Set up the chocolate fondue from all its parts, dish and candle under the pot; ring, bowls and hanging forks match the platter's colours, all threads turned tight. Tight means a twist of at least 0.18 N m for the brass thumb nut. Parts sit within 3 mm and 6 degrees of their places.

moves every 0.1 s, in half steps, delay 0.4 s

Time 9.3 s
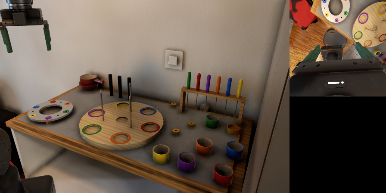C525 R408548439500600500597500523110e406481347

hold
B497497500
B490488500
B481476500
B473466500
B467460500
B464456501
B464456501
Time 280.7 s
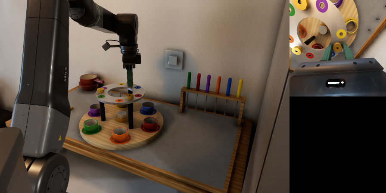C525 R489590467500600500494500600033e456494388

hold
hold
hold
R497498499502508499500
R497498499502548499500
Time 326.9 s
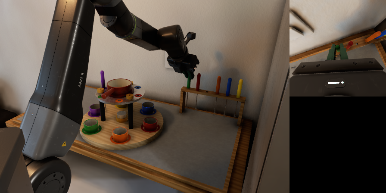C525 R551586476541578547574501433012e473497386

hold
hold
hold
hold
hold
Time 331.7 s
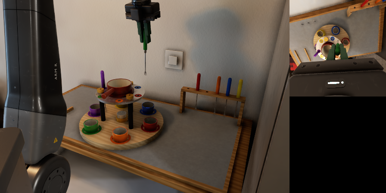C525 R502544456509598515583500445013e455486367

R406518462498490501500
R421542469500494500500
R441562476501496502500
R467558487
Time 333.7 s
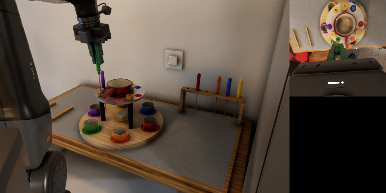C525 R464559441507599516589501455013e445481342

R500558500
R500578500
R499582498
R499572498
R499552498
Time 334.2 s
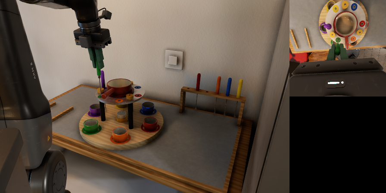C525 R464567441507599516589500455013e445481344

R499530498
R499512498
hold
hold
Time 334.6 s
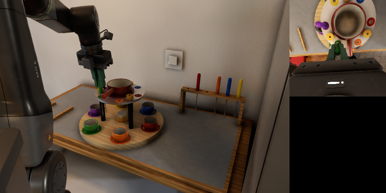C525 R464582441507599516589500455013e445482350

hold
R499500498500500500510
hold
hold
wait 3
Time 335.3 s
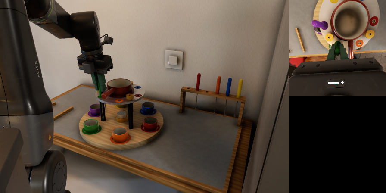C525 R464584441507598516589501455013e445482351

hold
R500500500
hold
R500500500
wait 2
R500482500500500500506
R499462498
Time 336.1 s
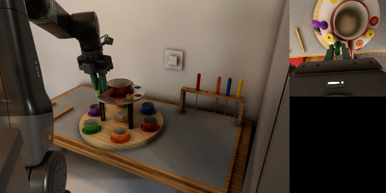C525 R464584441507598516589501455023e445482352

R499438498
R500422500
R504438500
R512466504
R539486513
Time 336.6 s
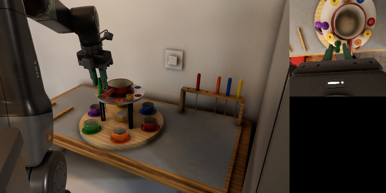C525 R464579441507599516589501455029e445482350

R568498521
R590504527
R600508531
R603510533
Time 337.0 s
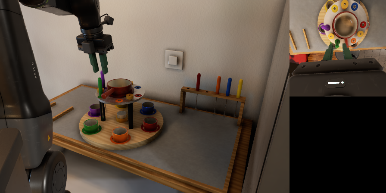C525 R466567442507598516589501455029e445481345

R603508533
R602508531
R602510531501502497500
R602510531
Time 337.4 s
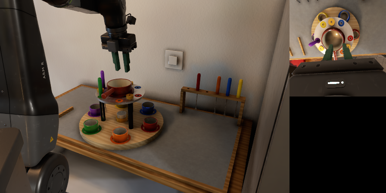C525 R490569449507599515589501455029e450483359

R602510531
R602508531
R602508531
R600508530
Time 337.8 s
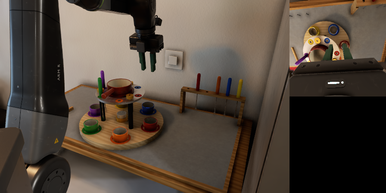C525 R513571456507598516589501455029e460488372

R600508530
R600508530
R595506527
R570504520
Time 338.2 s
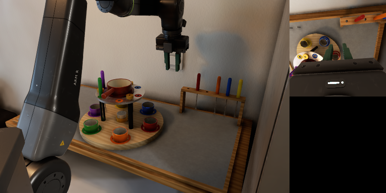C525 R537573464507599516589501455029e473496385

R543500511
R519498503
R504498500
hold
